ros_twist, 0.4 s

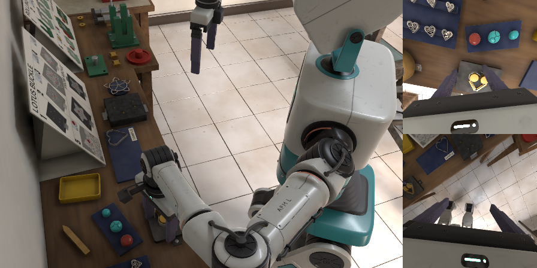R 430 -99 270, 0 0 -100, 0 -100 0, 128. L 386 336 27, 1 0 -100, 88 -48 1, 77. Base. Camera 161 808 897, 19 -68 -71, -94 -32 6

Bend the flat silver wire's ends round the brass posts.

right_twist: {linear: {x: 0.000, y: 0.000, z: 0.000}, angular: {x: 0.00, y: 0.00, z: 0.00}}
right_gripper: {position: 0.128}
left_twist: {linear: {x: -0.042, y: -0.038, z: 0.000}, angular: {x: 0.01, y: 0.00, z: 0.69}}
left_gripper: {position: 0.077}
cmd_vel: {linear: {x: 0.000, y: 0.000}, angular: {z: 0.000}}
